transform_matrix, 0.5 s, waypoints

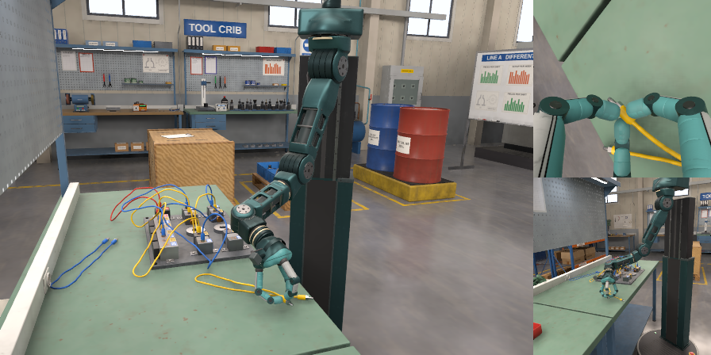R 547 -62 886, 35 39 -85, -57 -63 -53, 11, tips 0 -12 134, 13 7 136, -13 8 136. Base. Camera 1430 17 1414, -96 -15 -24, -16 99 2
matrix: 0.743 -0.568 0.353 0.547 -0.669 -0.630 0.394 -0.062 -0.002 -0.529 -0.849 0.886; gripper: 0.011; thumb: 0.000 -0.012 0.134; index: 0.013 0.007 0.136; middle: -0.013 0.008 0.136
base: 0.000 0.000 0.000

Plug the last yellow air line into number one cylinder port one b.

matrix: 0.602 -0.712 0.362 0.521 -0.798 -0.547 0.251 -0.092 0.019 -0.440 -0.898 0.996; gripper: 0.000; thumb: 0.000 -0.007 0.131; index: 0.000 0.001 0.127; middle: -0.002 0.002 0.128
